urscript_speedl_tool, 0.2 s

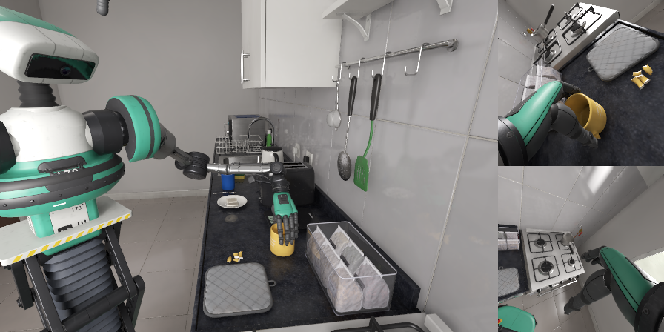R -177 -125 394, 0 100 0, 78 0 -63, 96, tips 15 -12 123, 21 106 124, 4 106 125, -13 107 122, -28 104 102. L 101 477 761, -1 100 0, -11 0 99, 96, tips 15 12 123, 21 -105 124, 4 -106 125, -12 -107 121, -28 -104 102. Camera 550, 0 29 96, 100 1 0

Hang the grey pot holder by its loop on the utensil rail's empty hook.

speedl(in_tool([0.000, 0.000, 0.000, 0.00, 0.00, 0.00]), a=5) # right
rq_move(0) # right
set_thumb([0.000, 0.000, 0.000]) # right
set_index([0.000, 0.000, 0.000]) # right
set_middle([0.000, 0.000, 0.000]) # right
set_ring([0.000, 0.000, 0.000]) # right
set_little([0.000, 0.000, 0.000]) # right
speedl(in_tool([-0.001, 0.001, -0.003, 0.00, 0.00, 0.00]), a=5) # left
rq_move(0) # left
set_thumb([0.000, 0.000, 0.000]) # left
set_index([0.000, -0.005, 0.000]) # left
set_middle([0.000, 0.000, 0.000]) # left
set_ring([0.000, 0.000, 0.000]) # left
set_little([0.000, 0.000, 0.000]) # left
